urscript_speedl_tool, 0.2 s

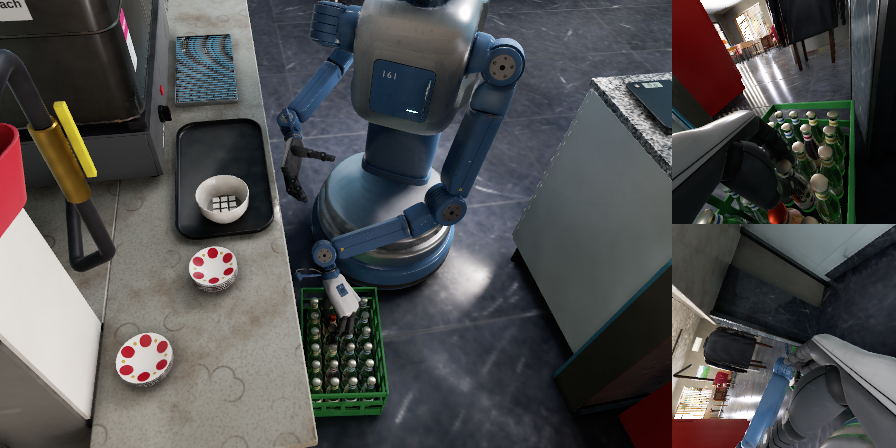R -5 1186 1183, 76 -7 -65, -57 40 -71, 136, tips 21 -16 175, 30 148 177, 6 149 178, -18 150 173, -40 147 146. L 70 1523 781, -12 96 -26, -69 10 71, 19, tips 21 -43 176, 33 -81 177, 10 -85 178, -14 -58 81, -31 -59 73. Camera 1726, 4 77 63, 100 -5 0

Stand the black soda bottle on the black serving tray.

speedl(in_tool([0.000, 0.000, 0.000, 0.00, 0.00, 0.00]), a=5) # right
rq_move(0) # right
set_thumb([0.000, 0.000, 0.000]) # right
set_index([0.000, 0.000, 0.000]) # right
set_middle([0.000, 0.000, 0.000]) # right
set_ring([0.000, 0.000, 0.000]) # right
set_little([0.000, 0.000, 0.000]) # right
speedl(in_tool([0.051, -0.022, -0.183, 0.00, 0.00, 0.00]), a=5) # left
rq_move(247) # left
set_thumb([0.005, -0.025, -0.014]) # left
set_index([-0.004, 0.016, -0.007]) # left
set_middle([-0.004, 0.019, -0.009]) # left
set_ring([-0.001, -0.006, 0.001]) # left
set_little([0.000, 0.000, 0.000]) # left
